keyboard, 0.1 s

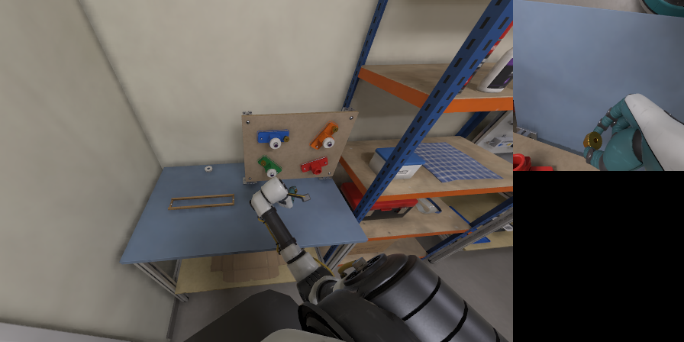R 169 592 515, 47 28 84, 2 95 -32, 9, tips 18 31 124, 16 63 125, 6 45 63, -10 43 56, -22 42 51. Base. Head -30 42. Camera 1544, 0 67 74, 100 0 0

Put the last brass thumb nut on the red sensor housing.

> d12 w1 i1 q3 l3 x9
